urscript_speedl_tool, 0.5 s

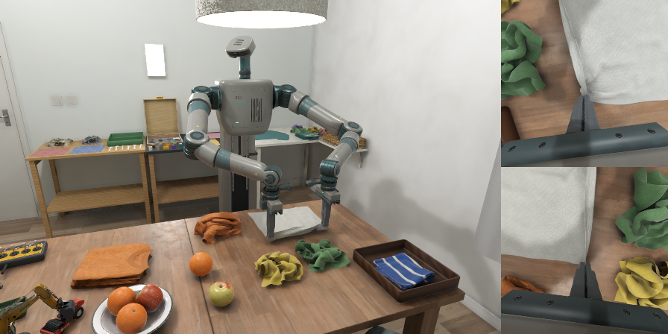R 85 669 1127, 0 100 0, 30 0 -95, 2. L 334 670 1222, 0 100 0, -29 0 96, 2. Base. Camera 712, 0 32 95, 100 0 0

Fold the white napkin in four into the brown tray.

speedl(in_tool([0.005, -0.059, -0.058, -0.09, -0.01, 0.00]), a=5) # right
rq_move(255) # right
speedl(in_tool([-0.002, 0.045, -0.048, 0.06, 0.00, 0.00]), a=5) # left
rq_move(255) # left
set_base([0.000, 0.000, 0.000])
